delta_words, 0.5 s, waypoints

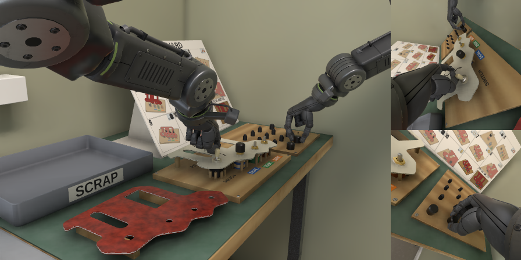R 270 259 878, 0 100 0, -73 0 68, 12, tips 13 27 104, 20 52 105, 5 52 105, -9 36 47, -18 36 43. L 16 242 655, -11 99 8, -35 4 -94, 0, tips 27 -67 78, 24 -101 98, 5 -33 54, -8 -32 50, -19 -32 46. Base. Camera 273, 0 26 96, 100 -1 0

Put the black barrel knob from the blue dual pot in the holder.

R down 5 away 2 tipaway 0 open 4t500498500i500503500m500503500r501498501l500500500 L down 12 near 1 tipnear 2 ccw 1 tipleft 1 open 1t501502502i502513505m500500500r500500500l500500500 B500500500
